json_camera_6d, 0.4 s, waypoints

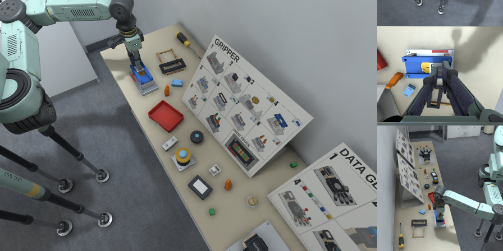R -217 -266 945, 0 50 87, -51 -75 43, 9. Base. Camera 784, 0 -49 -87
{"arm": {"position": [-0.217, -0.266, 0.945], "rotation": [-0.859, 0.444, -0.255, -0.512, -0.746, 0.426], "gripper": 0.009}, "base": [0.000, 0.000, 0.000]}

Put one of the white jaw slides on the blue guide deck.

{"arm": {"position": [-0.217, -0.265, 0.946], "rotation": [-0.859, 0.444, -0.256, -0.513, -0.746, 0.425], "gripper": 0.032}, "base": [0.000, 0.000, 0.000]}
